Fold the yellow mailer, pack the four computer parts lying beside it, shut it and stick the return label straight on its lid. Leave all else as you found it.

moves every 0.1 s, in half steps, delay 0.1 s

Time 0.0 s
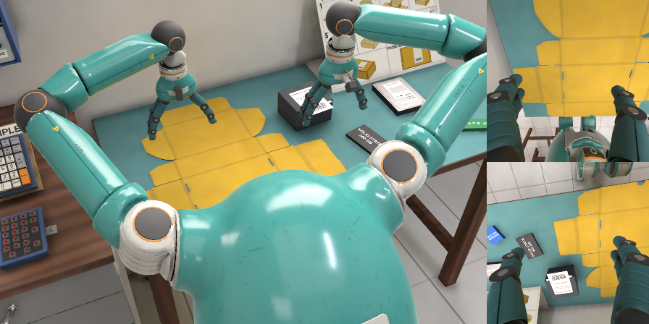C544 R545689486500600501405500470126t500425646i512574647m488574647e617645473 L455696486500600501595500531126t500575645i512426647m488426647e398649438

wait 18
Rt500501500i500499500m500499500 Lt500499500i500501500m500501500
R500498500t500509500i500491500m500491500 L500498500t500491500i500509500m500509500
R500496500t500512500i500488500m500488500 L500496500t500488500i500512500m500512500
Rt500511499i500489499m500489499 Lt500489500i500511500m500511500
Rt500508499i500490499m500490499 Lt500492500i500511500m500511500
Rt500506500i500489500m500489500 Lt500494500i500511500m500511500
Rt500506500i500488500m500488500 Lt500494500i500511500m500511500
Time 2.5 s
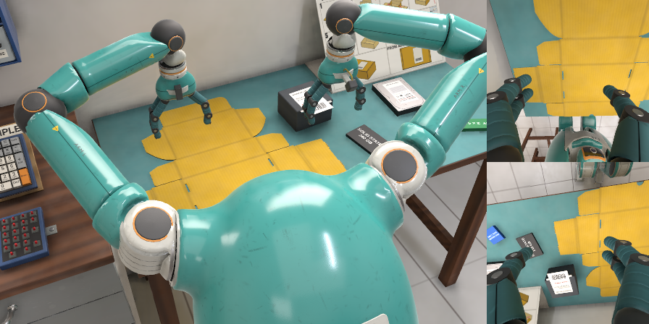C544 R545688486500600501405500470103t500439645i512559647m488559647e617645473 L455696486500600501595499531104t500561646i512440647m488440647e398649437

Rt500506500i500488499m500488499 Lt500494500i500511500m500511500
Rt500507500i500488495m500488495 Lt500493500i500511496m500511496
R500494500t500508500i500487489m500487489 L500494500t500492499i500511491m500511491e501504504
R500480500t500509500i500487486m500487486e497504512 L500480500t500492499i500513485m500513485e499508508
R499464498t500509496i500489489m500489489e495502519 L500462500501500502500t500491497i500511488m500511488e500502510
